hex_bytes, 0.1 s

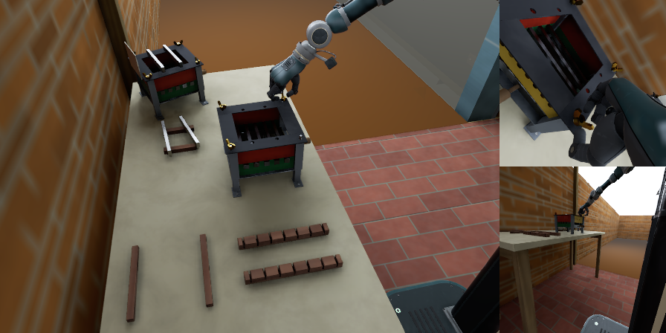R 77 620 978, -8 98 16, -90 0 -44, 14, tips 17 26 106, 17 68 108, 6 44 76, -10 40 66, -21 39 59. Base. Camera 1594, -3 68 73, 100 4 0

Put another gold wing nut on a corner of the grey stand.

7E47FE76C800800800D8E8008008008008008008017FF7F1800800800800800800800800800
